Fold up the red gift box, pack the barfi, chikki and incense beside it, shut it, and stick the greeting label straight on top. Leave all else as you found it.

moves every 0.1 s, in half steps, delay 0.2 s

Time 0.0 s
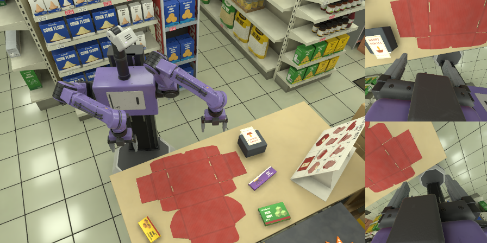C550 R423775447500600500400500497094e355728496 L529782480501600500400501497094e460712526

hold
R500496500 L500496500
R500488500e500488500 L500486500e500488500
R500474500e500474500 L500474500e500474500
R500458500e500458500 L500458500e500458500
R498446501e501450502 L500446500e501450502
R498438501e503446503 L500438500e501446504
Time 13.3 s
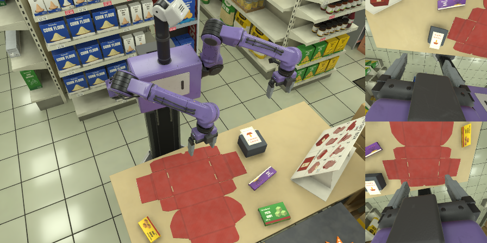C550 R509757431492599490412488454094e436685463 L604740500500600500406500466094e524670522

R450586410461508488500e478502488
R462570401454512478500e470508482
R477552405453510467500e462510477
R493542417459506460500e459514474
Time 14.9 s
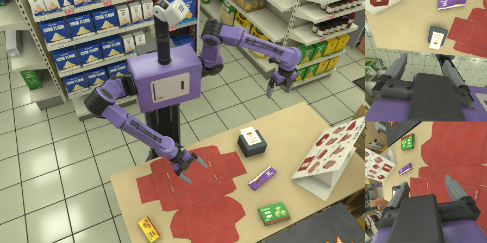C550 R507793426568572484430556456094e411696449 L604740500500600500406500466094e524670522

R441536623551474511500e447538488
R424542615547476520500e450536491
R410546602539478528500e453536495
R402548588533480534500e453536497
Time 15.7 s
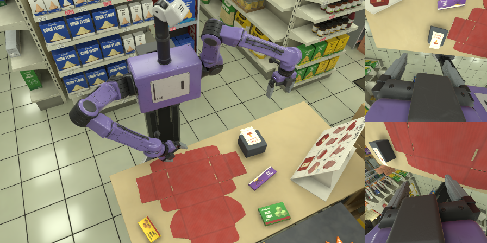C550 R483808464550578538427561470094e394708446 L604740500500600500406500466094e524670522

R408546512495500543500e468526503
R415542501490502538500e470524504
R424536490485506535500e473520506
R433532484482508532500e474520505
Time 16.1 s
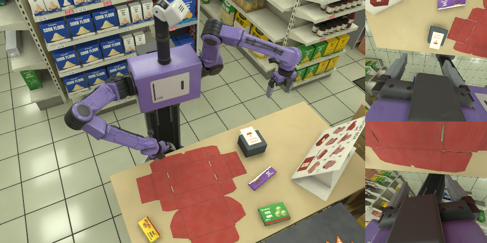C550 R464817468525589539413538469094e385715447 L604740500500600500406500466094e524670522

R443528481481508528500e478518504
R452524478481508522500e483514505
R462520477482508518500e487512504
R469514480483508515500e488510503
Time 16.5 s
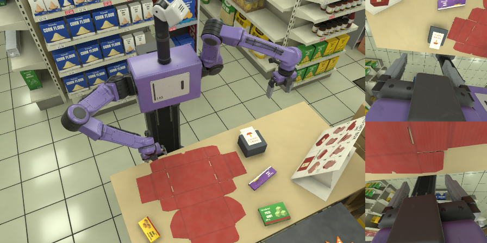C550 R454821466512595530407521470094e382717447 L604740500500600500406500466094e524670522

R476510482487506512500e490508503
R484506486490506507500e492504502
R489504491493504504500e499504502
Re496500501
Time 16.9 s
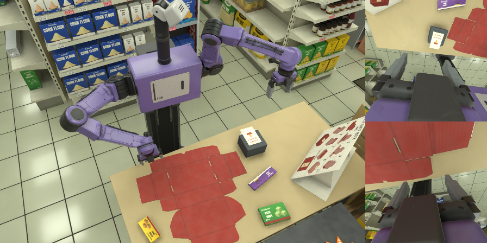C550 R448824463505598522404511472094e379719448 L604740500500600500406500466094e524670522

hold
hold
hold
hold
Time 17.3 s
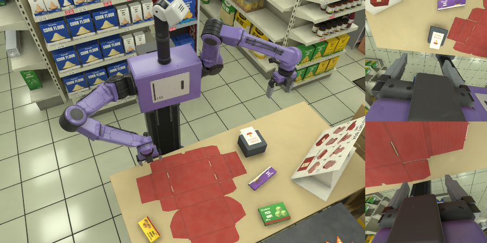C550 R447824462504598519404509474094e379720448 L604740500500600500406501466094e524669522

L500502500
L497514503505498503500
L490540509515496508500e519504493
L482574516527494515500e536508488
L470606525539494522500e555512480
L458632537551494525500e572518474
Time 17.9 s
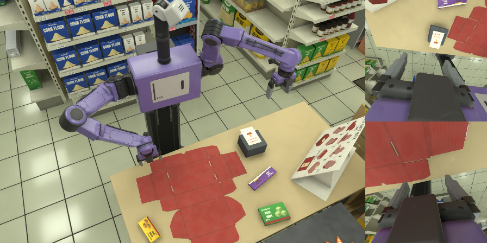C550 R447824462504598519404509474094e379720448 L603742500499600503406500465094e525670521

L445648549561498524500e584524468
L433658558569502522500e598534466
L420658564569510518500e609546465
L412656564566518514500e615558467
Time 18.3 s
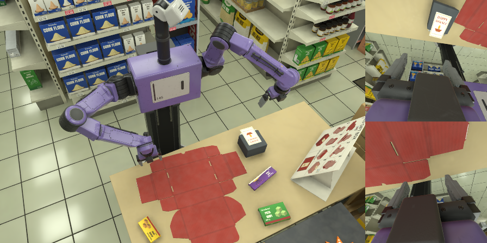C550 R448824462504598519404509474094e378720448 L597763506485594530408497462094e536672517

L407648560555528509500e617570473
L403642548541534505500e620582483
L399634531521538502500e619590493
L394624509502536499500e614596505
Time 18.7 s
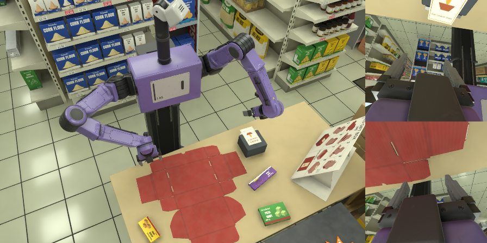C550 R448824462504598519404509474094e379720448 L583791517481573566405502470094e556682511

L391612483481528497500e607598518
L389600459464518498500e597598529
L391582437450506500500e589594541
L397562421442494502500e579590550
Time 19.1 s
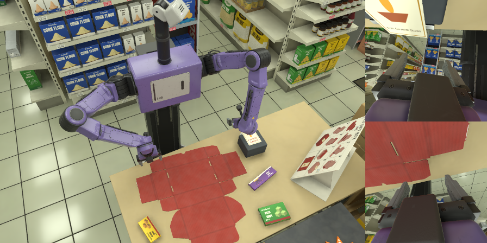C550 R448824462504598519404509474094e378720448 L565813520496567574400503491094e575698510

L409540407438484503500e568580558
L425522403440476502500e556572557
L442506406445472503500e545560556
L459496414453470503500e535552550
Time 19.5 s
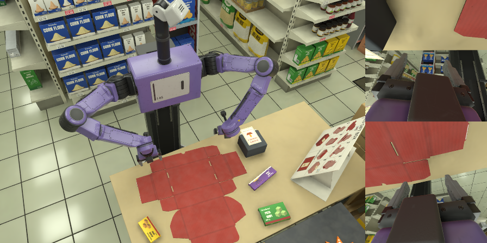C550 R448824462504598519404509474094e379720448 L546825508496586551400501491094e589714517

L472490429462474505500e527538544
L483490447472480504500e521528536
L491492467482488501500e513516523
L496496485490494501500e505508511
